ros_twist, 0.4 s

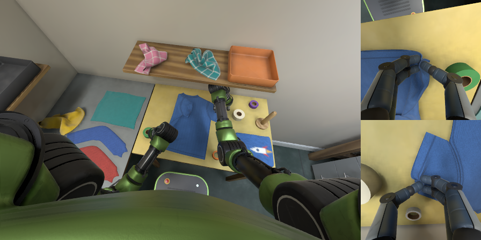R 598 -191 15, 0 0 -100, 2 100 0, 0, tips 0 -4 138, 12 8 142, -12 8 142. L 332 164 18, 0 0 -100, 28 96 0, 0, tips 0 7 140, 12 -10 143, -12 -8 143. Base. Camera 96 8 801, 45 6 -89, 13 -99 0

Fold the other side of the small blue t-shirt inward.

right_twist: {linear: {x: 0.001, y: 0.006, z: -0.004}, angular: {x: 0.00, y: 0.00, z: 0.00}}
right_gripper: {position: 0.000}
right_thumb: {thumb_x: 0.000, thumb_y: -0.006, thumb_z: 0.006}
right_index: {index_x: 0.000, index_y: 0.002, index_z: 0.003}
right_middle: {middle_x: 0.000, middle_y: 0.004, middle_z: 0.005}
left_twist: {linear: {x: -0.003, y: -0.007, z: -0.004}, angular: {x: 0.00, y: 0.00, z: 0.00}}
left_gripper: {position: 0.000}
left_thumb: {thumb_x: 0.000, thumb_y: 0.004, thumb_z: 0.003}
left_index: {index_x: 0.000, index_y: -0.003, index_z: 0.002}
left_middle: {middle_x: 0.000, middle_y: -0.003, middle_z: 0.001}
cmd_vel: {linear: {x: 0.000, y: 0.000}, angular: {z: 0.000}}
